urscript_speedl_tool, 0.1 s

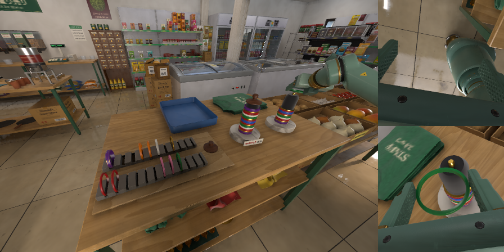R 509 188 583, 22 54 81, 95 7 -31, 71. L -457 192 65, 0 100 -1, 94 0 34, 110. Base. Head -20 34. Camera 422, 0 56 83, 100 0 0

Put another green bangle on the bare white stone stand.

speedl(in_tool([0.045, 0.042, 0.147, 0.09, 0.29, -0.21]), a=5) # right
rq_move(114) # right
speedl(in_tool([0.000, 0.000, 0.000, 0.00, 0.00, 0.00]), a=5) # left
rq_move(0) # left
set_base([0.000, 0.000, 0.00])
set_head([0.00, 0.00])
